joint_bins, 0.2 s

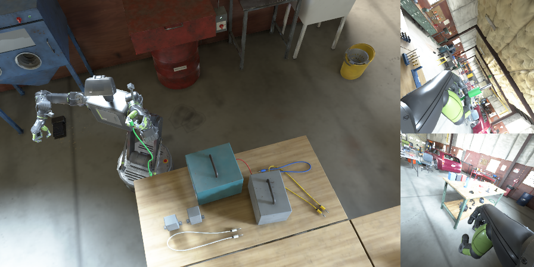R joints 52 78 -11 137 71 -90 72, 403 -301 338, 34 24 -91, 91 -34 25, 16, tips 17 25 106, 17 68 107, 6 44 74, -10 40 66, -22 39 59. L joints 129 38 -29 72 8 -89 102, 394 477 871, 97 0 25, 0 -100 -1, 0, tips 17 -36 106, 19 -53 108, 7 -45 63, -10 -43 56, -21 -41 51. Torso joints 446. Base. Camera 942 1078 2040, -46 -22 -86, -35 94 -6

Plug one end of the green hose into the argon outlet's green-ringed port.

128 128 128 128 128 128 128 42 128 128 128 128 128 128 128 128 128 128 128 128 128 128 128 128 128 128 128 128 128 128 0 128 128 128 128 128 128 128 128 128 128 128 128 128 128 128 128 128 128 128
